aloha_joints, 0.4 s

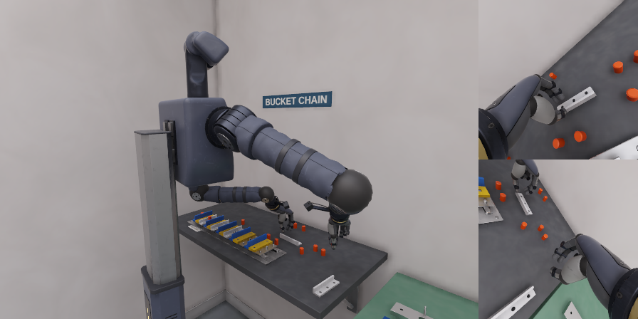R joints 38 63 -73 106 53 -32 9, 461 -242 118, 0 0 -100, 77 64 0, 15, tips 15 32 124, 24 62 125, 7 62 125, -10 40 66, -22 40 59. L joints 12 11 -45 93 -16 -69 56, 490 61 55, 5 1 -100, -99 -11 -5, 18, tips 15 -30 124, 24 -63 125, 6 -64 126, -10 -40 66, -21 -39 59. Torso joints 914. Base. Camera -323 -890 617, 50 85 -18, 86 -51 -2
[0.205, 0.196, -0.781, 1.618, -0.278, -1.206, 0.969, 0.19, 0.015, -0.030, 0.124, 0.024, -0.063, 0.125, 0.006, -0.064, 0.126, -0.010, -0.040, 0.066, -0.021, -0.039, 0.059, 0.664, 1.101, -1.266, 1.850, 0.925, -0.551, 0.163, 0.16, 0.015, 0.032, 0.124, 0.024, 0.062, 0.125, 0.007, 0.062, 0.125, -0.010, 0.040, 0.066, -0.022, 0.040, 0.059, 0.914, 0.000, 0.000, 0.000]

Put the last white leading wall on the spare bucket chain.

[0.200, 0.196, -0.779, 1.608, -0.282, -1.191, 0.977, 0.19, 0.015, -0.030, 0.124, 0.024, -0.063, 0.125, 0.006, -0.064, 0.125, -0.010, -0.040, 0.066, -0.021, -0.039, 0.059, 0.664, 1.101, -1.266, 1.849, 0.925, -0.551, 0.162, 0.16, 0.015, 0.031, 0.124, 0.024, 0.062, 0.125, 0.007, 0.062, 0.125, -0.010, 0.040, 0.065, -0.022, 0.040, 0.059, 0.914, 0.000, 0.000, 0.000]
